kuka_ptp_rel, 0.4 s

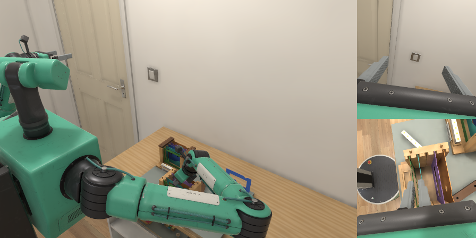R joints 73 59 -92 118 -86 53 -38, 484 -169 155, 0 53 -85, 100 0 0, 9. L joints 19 65 46 141 63 -84 -145, 419 455 626, 100 5 -7, 5 -100 5, 110. Torso joints 748. Base. Camera -220 -757 1009, 67 55 -50, 63 -78 -1

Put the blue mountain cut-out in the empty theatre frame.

R: PTP_REL {A1 0.85, A2 -0.85, A3 3.03, A4 -11.81, A5 8.69, A6 5.10, A7 -12.37}
R: GRIP(9.3)
L: PTP_REL {A1 -0.11, A2 -0.22, A3 0.08, A4 0.07, A5 -0.08, A6 -0.02, A7 -0.13}
SET_torso({t1 0.9})
